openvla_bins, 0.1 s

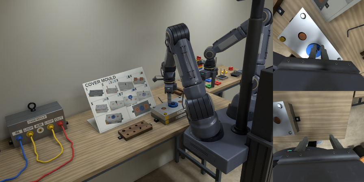R 455 -24 1433, 7 91 41, 83 -28 48, 77. L 206 60 1406, 7 91 41, 20 -41 89, 14. Base. Camera 732, -7 -91 -41

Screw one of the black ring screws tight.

128 128 128 128 128 128 178 128 128 129 130 161 143 0 128 128 128
